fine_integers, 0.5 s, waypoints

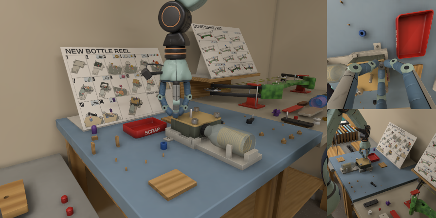R 423 233 77, 0 0 -100, 80 -60 0, 13, tips 0 -15 147, 13 7 147, -12 7 147. Base. Camera -22 610 243, 77 -58 -26, -60 -80 -1
42273,23292,7709,28126,13963,-4,1314,0,-1462,14688,1288,720,14653,-1238,723,14700,0,0,0

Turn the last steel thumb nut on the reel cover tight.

42291,23304,7800,31126,-4131,110,0,0,-962,14456,683,424,14356,-641,246,14387,1,2,-1
